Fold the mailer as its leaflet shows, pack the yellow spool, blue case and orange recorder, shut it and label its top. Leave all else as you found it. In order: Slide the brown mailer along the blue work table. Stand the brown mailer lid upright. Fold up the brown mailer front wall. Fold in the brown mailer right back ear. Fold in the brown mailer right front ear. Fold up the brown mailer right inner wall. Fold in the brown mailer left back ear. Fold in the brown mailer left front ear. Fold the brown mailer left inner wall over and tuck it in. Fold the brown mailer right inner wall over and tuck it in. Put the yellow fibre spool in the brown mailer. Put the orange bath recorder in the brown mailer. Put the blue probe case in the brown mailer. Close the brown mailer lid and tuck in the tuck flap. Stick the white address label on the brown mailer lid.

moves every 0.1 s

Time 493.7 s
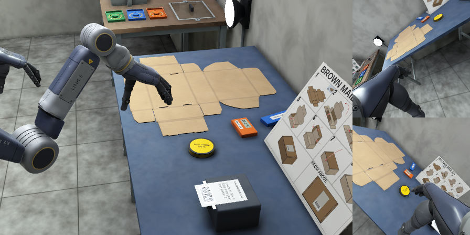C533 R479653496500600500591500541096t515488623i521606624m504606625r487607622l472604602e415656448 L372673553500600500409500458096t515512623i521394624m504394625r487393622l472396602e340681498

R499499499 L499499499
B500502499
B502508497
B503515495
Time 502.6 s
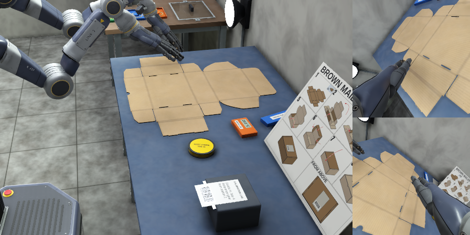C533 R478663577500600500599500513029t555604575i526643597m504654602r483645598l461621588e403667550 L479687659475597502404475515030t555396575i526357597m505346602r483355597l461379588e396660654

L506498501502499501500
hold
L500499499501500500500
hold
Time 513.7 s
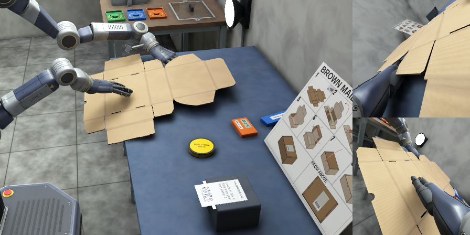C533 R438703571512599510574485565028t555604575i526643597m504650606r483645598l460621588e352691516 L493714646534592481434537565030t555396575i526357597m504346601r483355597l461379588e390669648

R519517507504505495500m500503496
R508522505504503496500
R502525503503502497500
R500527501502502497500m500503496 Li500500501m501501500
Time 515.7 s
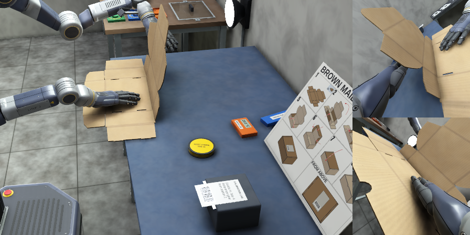C533 R443715574524596517575471559031t555604575i527644596m505655600r483645597l461621588e343689521 L478684645514597480448525582028t554395574i527356596m505347602r483355597l461379588e392662657

Rm499493508r499494506l499503496 L460494495500512500500i500501501
Rm499492509 L462508493500513501500
Rl500502497 L469518490500514502500t504502500
Rm500491509 L480522487500515504500t504502501
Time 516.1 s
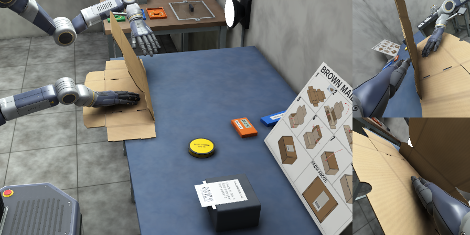C533 R443715574524596517575471559030t555604575i526644596m504655600r482644597l461621588e343689520 L463688642508597477464524590028t555395573i527357597m505347602r483355597l461379587e385669657

Rm500491509 L490523484500515506500
Rm500491510r500495506 L498523482501515507500
Ri501495505 L500521482502514507500t502502501
Rm500491510r500494507 L497518481503511507500t501502502
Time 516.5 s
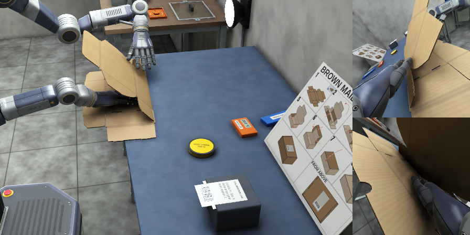C533 R443715574524595517575470559030t555604575i527644597m504655601r482644598l461621588e343689521 L461698635492597478482520596030t559397574i527357597m505347602r483355597l461379587e390665655

Ri501494505m500490510r500495506 L495514483502507506500t500501502
Rr500496505 L497507489t500500501
Ri501495505 Lt497499501
Lt495498501
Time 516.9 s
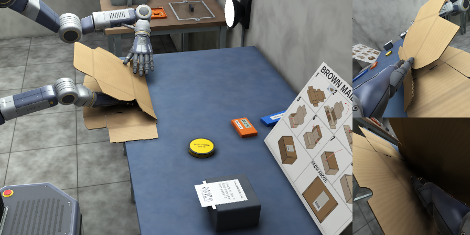C533 R444714574525595517576470558029t555604575i526642598m504653602r482644599l461621588e342689521 L459700632487597478486520597033t564400574i527357597m505347602r483355597l461378587e393664653

Ri502496505r501497503 L501498501502497498500t493497501
L503488511501492494500t491497501
Ri502495505 L504479520500487490500t491497501
Ri501496505r501497503 L504474522500484490500t493498500
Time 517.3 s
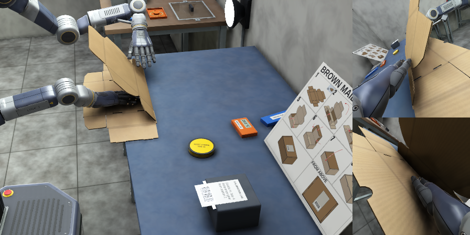C533 R444714574525595518576470558029t555604575i527643598m505654602r482644598l461621588e342689521 L461694638499597477475522594029t553396575i527357597m505347602r483355597l461378587e389666655

Ri501496504 L507474522500482492500t496499500e485507509
Rr501498503 L516474526500482494500t496499500
L521477533500485497500t498499500
Ri501496504r501498502 L518484542500489499500
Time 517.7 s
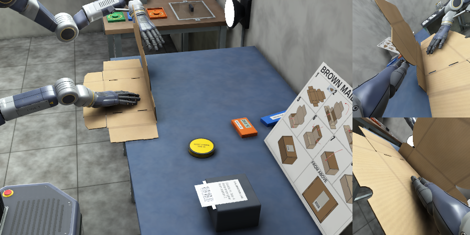C533 R444715574524595518576470558029t555604575i527643597m505654601r483645598l461621588e342689521 L468684651511597478455525586027t549394575i527357597m505347602r483355597l461378587e387665659

L513492550500493499500t501500500l499498497
Rm499490510 L509497554500496500500t504501500
L504498550501498500500t505501500
Rm499490510 L495498538503500500500t505501500
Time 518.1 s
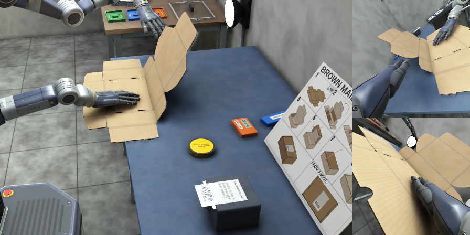C533 R444714574525595517576470558029t555604575i527643597m505654601r483644599l461621588e342689521 L471682673512597479450524583028t554395575i527357597m505347602r483355597l460378587e391652667

L484496520504503501500
Rr500499500 L472493496506508503500t500500499
Rr500499500 L461492478508512504500t501500500
Rr500499500 L456492470508513504500e475528498
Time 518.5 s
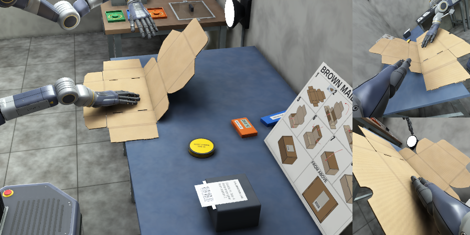C533 R444714574525595517576470558029t555604575i527643597m504654601r482644599l461621588e342689521 L457680671506599487461514591029t555396574i527357597m505347602r483355597l460378587e387656669

Rm499490511r500500499 L461493473507511503500e476519503
Rr500500497 L478496484504507502500e487508503
Rr500501496 Le498501501
Rm499491510r500502495 L500500498
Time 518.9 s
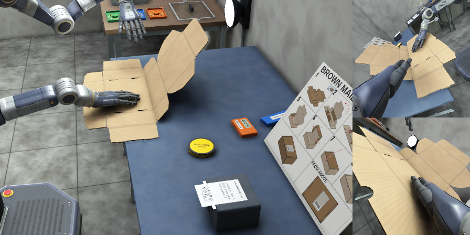C533 R443715574524595517576470558030t555604575i527643596m504655601r482645596l461621588e343690521 L449678665503600492468509594029t556396574i527357597m505347602r483355597l460378587e380661670

Ri501496505m500491510r500503495
Rr500501501 Lt501501500i500501501l500499498
Rm500489511r500500501 Lt515514508i498507508m500504504r500502501
Rr500498503 Lt523541526i496517517m499517514r501508508l501500500
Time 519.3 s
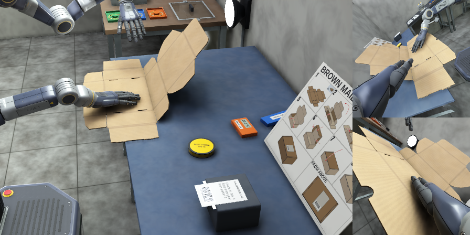C533 R443715574524595518576470558031t555604575i527644596m504655600r482647594l461621587e342690521 L449678665503600492468509594033t564404579i526361602m505350605r483356599l461379588e380661670

Rm499490511r500498503 Lt507570541i495526521m499533520r503520517l504505505
Rm499489512 Lt466588542i496525517m499531515r504527519l508508508
Rr500499502 Lt445575525m500528508l509510509
Rm499489511 L500500499t456546507i499512505r502518507
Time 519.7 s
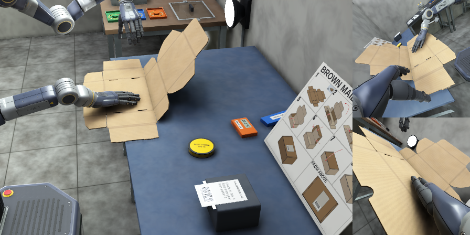C533 R443715574524595518576470558030t555604575i527644596m504655600r482646596l461621587e342689521 L449678665503600492468509594094t534498626i521388622m504389624r487384619l470390598e380661670

Rr500498502 Lt474522498i500507503r501511504l503505504
Lt489509498l502504503
Rm500488512l499502497 Lt493504499l501504503
Rm500487512
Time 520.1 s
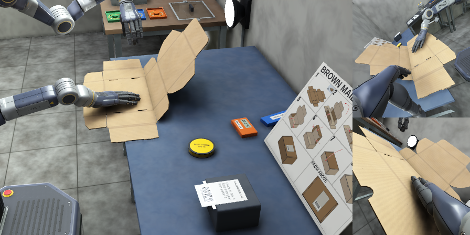C533 R443715574524595518575470558030t555604575i527644597m504654601r482645597l460621587e343690521 L449678665503600492468509594096t516512623i521394624m504393625r487393622l471395602e380661670

R496507499 L500500496
R491493498497498506500m500487512 L502504478501501501500e496504499
R483480497497497505500m500487512r500499502e499500503 L503509458502503501500e496509494
R470482494499494502500i501499501r500500501e477493515 L503510448502504500500
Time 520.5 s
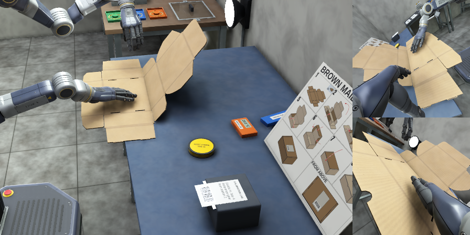C533 R439709574521596517575473561022t555604575i527640601m504643611r482645598l460621587e342689522 L451681654502600494471507595096t515512623i521394624m504393625r487393622l471396602e379663668

R458491491501491500500i500503497m500498502r500500499 L502510446502504500500
R450499491503488498500i499503496m500509493 L502510447502503501500
R448502490503487497500m500511490r500502497 L503511448501503501500
R448503489503488498500i499501498r500503497 L504514450501503500500
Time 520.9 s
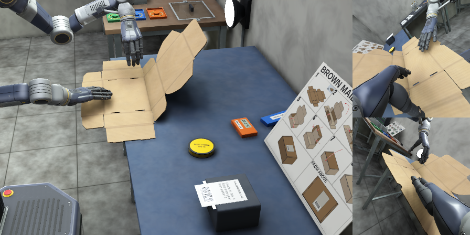C533 R418709570521595524562468572028t555604575i527642598m504651605r482643600l460621587e320680529 L453686631500600496476504597096t515512623i521394624m504393625r487393622l471396602e381669660

R448503489503488498500i500501499m500504496e457469499 L504519452502503500500
R448503489503487497500e460467494 L504526458
R449505490503487497500r500501498e465468489 L503532466
R457513492502490498500r500500499 L502529481
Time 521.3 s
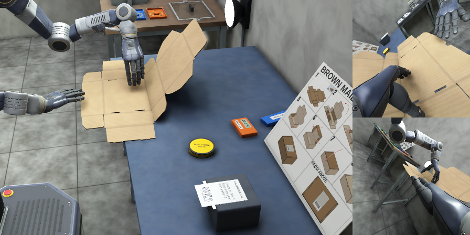C533 R396710566519593533547462580030t555604575i527643597m504654602r482646597l460621587e303666526 L454698614500600498478502598096t515512623i521394624m504393625r487393622l471396602e382673653

R469524495500493500500m500500499r500499500 L500522494
R485533499499496501500 L500512500
R500536503498498501500m501500500
R519525506498499501500 Lm500500501
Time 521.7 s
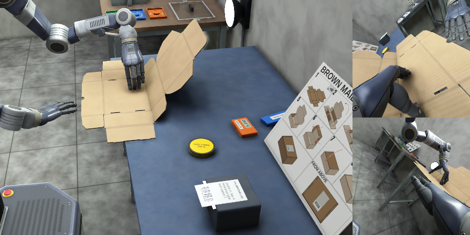C533 R392724566517593532543464583030t555604575i527643597m505654601r482644597l460621587e301664523 L455701614501600497478503597096t515513623i521394624m504394624r487393622l471396602e381674651

R531510509498500501500m500500501e526527504 Lm500500502
R528495507 L499508501
R518484504499500501500
R509474502498500502500m500501498 Lt499498500
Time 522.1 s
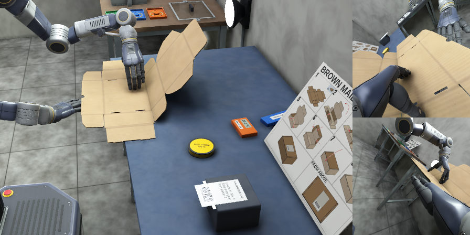C533 R402721569515594530543466584030t555604575i527643597m504654602r484644598l460621587e310673524 L455700614502600497478504597096t516513623i521394624m504394625r487393622l471396602e381675651

R506467500497501502500 Lm499500501
R508465501496501502500
R513466504495500502500m500501498r498502498 Lt499497501
R519469508495500502500m500501498 Lt499497501
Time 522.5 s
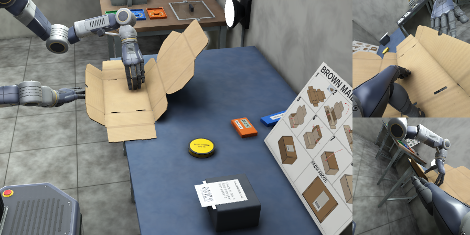C533 R405708569512597523545474586028t555604575i527643597m504651605r482644598l461619590e315677523 L455700614501600497477503597096t515513622i521394624m503394625r487393622l471396602e381675651

R523473511495500503500m500502497r499502498l499503496 Lt499496501
R527478514494500503500r499501499 Lt499495501
R531484515493500503500m500503496r499502498l498505493 Lt499495501m502500501
R533492514492500503500l498506492 Lt499495501
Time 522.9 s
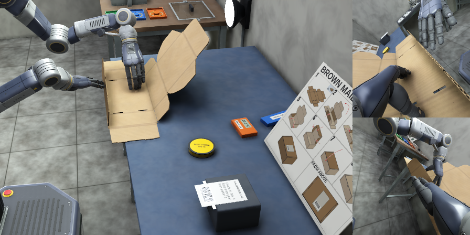C533 R417700575507599513546485588028t555604575i527643597m504651606r484643600l461620589e338688518 L455700614502600497477503597096t515511623i521394624m502392625r487393622l471396602e381675651

R532498512493500504500l498505492 Lm503501501
R521501507496500503500r497504496l499503496 Lt499496500m503502501
Rr495503496l500500499 Lm504502501
Rr495502497l500501499 Lm503503501
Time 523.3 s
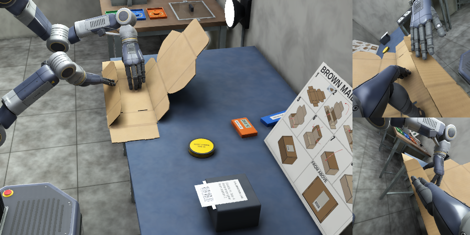C533 R423700577505600508546491589028t555604575i527643597m504651606r484646596l461621588e356691514 L455700614501600498477503597096t516511622i521394624m503392625r487393622l471396602e381674652

R497501499r495498501l500500499 Lt498495501
R482502493505500498500r496501498l500500499 Lm503504501
R465504486509500496500r496498502l500501498e423488513
R457514482510501495500r497502497e409474511 L496509500500502501500m503504501
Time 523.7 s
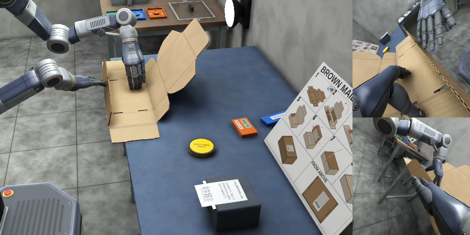C533 R414701574509598518545480587028t555604575i527643597m504651606r481643600l461622586e339689517 L455700614501600497477503597096t516512622i521394624m504392625r487393622l471396602e381674652

R459526480509500495500e415463507 Lt497494502m503504502
R473524484506500497500r501501498 Lm503505502
R490511493r503500500
R499502499500500500500 Lt498495501
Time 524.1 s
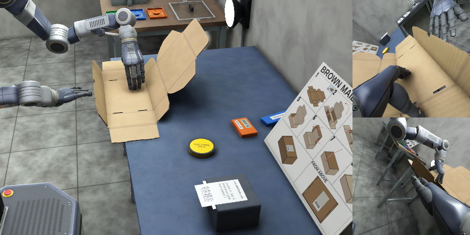C533 R404708569513596525544472585028t555604575i527643597m504651606r482642601l460623585e315677519 L455700614502600497477503597096t515512623i521394624m505393625r487393622l471396602e381674651

R501500501500500500500r501500499 Lt498496500
Lm501505501
R500500500r500500499
Rr500505494 Lt498495501
hold
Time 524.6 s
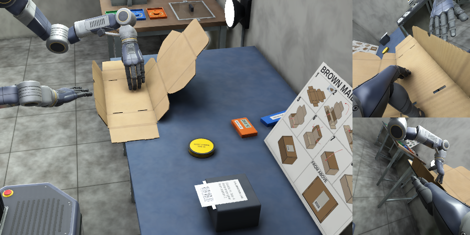C533 R404708569513596525544472585028t555604575i527643597m504651606r483639604l460623585e315677519 L455700614502600497478503597096t515512622i521394624m505392625r487393622l471396602e381674651

R501500500
Lm500506502
hold
hold
Lt498494501
hold
Lm500507501
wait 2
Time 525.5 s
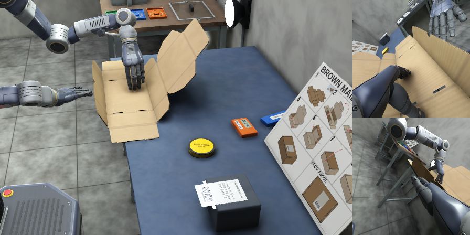C533 R405708569513596525544472585028t555604575i527643597m504651606r483642601l460623585e315678519 L455700614501600497478503598096t515512622i521394624m504393625r487393622l471396602e381674651

hold
Lm500508502
hold
R501500496
R503499477498502499500
R504497457496504498500
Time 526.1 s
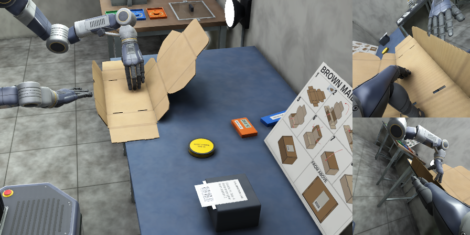C533 R405708564514596524545472585028t555604575i527643597m504651606r483642601l460623585e315677520 L455700614501600497478503598096t515512622i521394624m504393625r487393622l471396602e381674652

R504496447495505497500
R505496446495505497500 Lm500509502
R506497446495504497500e509506512
R507497446495504498500e516511512
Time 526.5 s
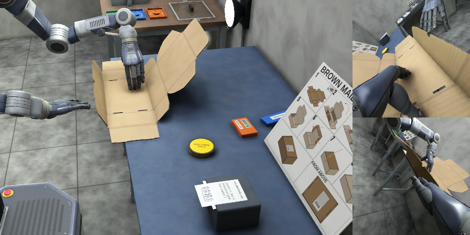C533 R408706541520597516549476583028t555604575i527643597m504651606r483642601l460623585e315677524 L455700614501600497478503598096t515512622i521394624m504393625r487393622l471396602e381674652

R508497446495506499500
R511498446496507499500 Lm501509503
R516498448498507499500
R522499451499508500500
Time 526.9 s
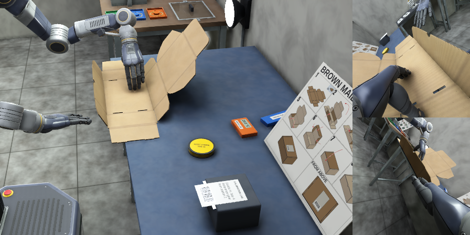C533 R413705518524597509557478579028t555604575i527643597m504651606r483642601l460623585e327684526 L455700614502600497478503598096t515512622i521394624m504393626r487393622l471396602e381675652

R532499459498506500500 L499509501m500509502
R541498471497504500500 Lt499495502
R548497488496500499500
R552497503495497499500
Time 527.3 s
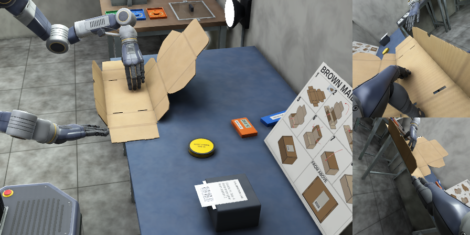C533 R430704505525597505561480577028t555604575i527643597m504651606r483642601l460623585e349691521 L455700614502600497478504598096t515513622i521394624m504394626r487393622l471396602e381675651

R554498510495496498500 Lt499495501
R554498512495496498500 Lm500508501
R553497512496495498500
R553497512496495497500
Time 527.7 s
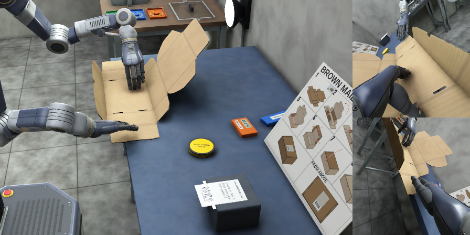C533 R453703509526596500555485582028t555604575i527643597m504651606r483642601l460623585e369690518 L455700614502600497478504598096t515513622i521394624m504394625r487393622l471396602e381675651

R554498512495495497500
R553498512495495498500 Lm500508502
R553497512496495498500
R550498514496495497500
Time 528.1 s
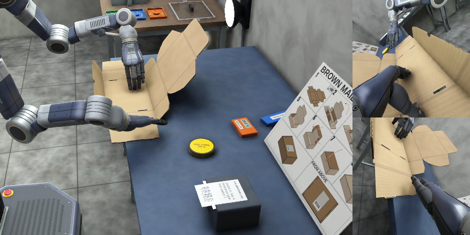C533 R477702514529596496548489587028t555604575i527643597m504651606r483642601l460623585e388685517 L455700614501600497478503598096t515512623i521394624m504394625r487393622l471396602e381675651

R539501523498495498500
R524504531500495499500
R507506530502495500500
R493507525503496500500
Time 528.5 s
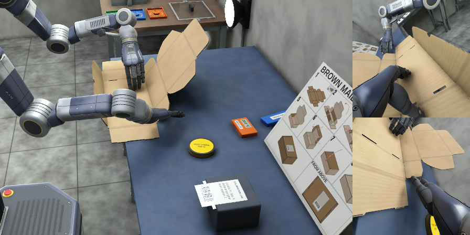C533 R488703525530595498541489590028t555604575i527643597m504651606r483642601l460623585e396681518 L455700614501600497478503598096t515512623i521394624m504394625r487393622l471396602e381675651

R483506513505496503500
R476503506508493507500i504502497
R474498504509490509500i506503496 Lm499505501
R475496507509488511500i507503497 Lm499504501
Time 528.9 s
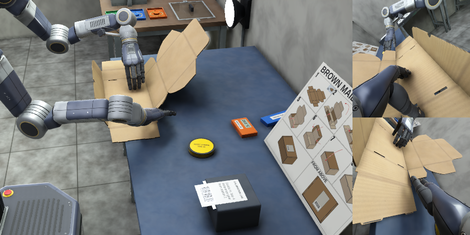C533 R480704528522597511536482592028t555604575i522642597m504651606r483642601l460623585e394682518 L455700614502600497478504598096t515512623i521394624m504396626r487393622l471396602e381675651

R481493510507487511500i506502498 Lm500503501
R485491514504485511500i507501499
R489490521501483507500
R493491528500482502500i504500500 Lm500503501
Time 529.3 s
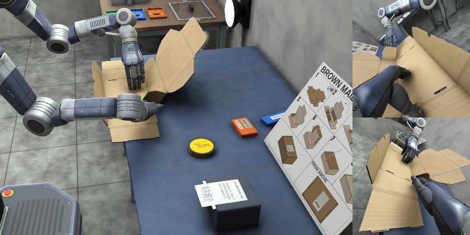C533 R472701535504598520518479596028t555604575i529644596m504651606r483642601l460623585e400679517 L455700614501600497478503598096t515511623i521394624m504396625r487393622l471396602e381675652

R499493533500483500500
R503495532500486500500 Lm499502501
R503498521500492500500i497500501 Lm499502502
R501500507500497500500i496499501
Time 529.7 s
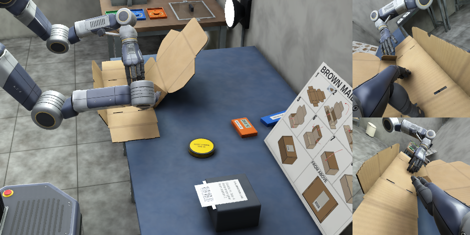C533 R472699547500598521498479598028t555604575i530644596m504650606r483642601l460623585e405675520 L455700614501600497478503598096t515511623i521394624m504395625r487393622l471396602e381674652

Rm501504494 Lm499501502
R500501496500501500500 Lt500497500
R496504479500508499500m500504493
R491507460500514498500m500504494
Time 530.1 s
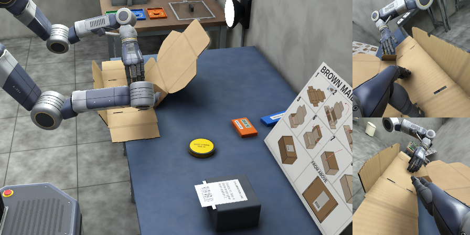C533 R472699544501598521502479598028t555604575i527643597m505652604r483642601l460623585e403676519 L455700614501600497478503598096t515510623i521394624m504395626r487393622l471396602e381674652

R488512450500515495500m500503494 Lm499501500
R486514450499514493500m500501498
R477512456498514493500m500500499 Lm499500500
R466507464497514493500m500502498
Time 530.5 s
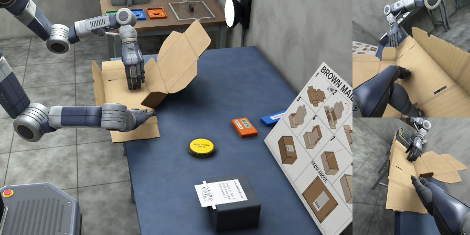C533 R465704522515597518522479595028t555604575i527643597m505651606r483642601l460623585e390684515 L455700614501600497478503598096t515511622i521394624m504395625r487393622l471396602e381674652

R456503472497515494500m500501499
R451501478498515495500m500501498 Lm499499501
R448500484499513496500m500501498
R447500488499512497500 Lt501497501
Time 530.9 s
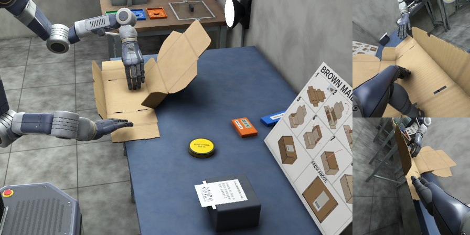C533 R445705512526596511540479589028t555604575i527643597m505652604r483642601l460623585e366691518 L455700614501600497478503598096t515511622i521394624m504395625r487393622l471396602e381674652

R447501493499511499500
R448502498499509500500 Lm500499501
R454503507500506501500
R464503516500502501500 Lm500498500
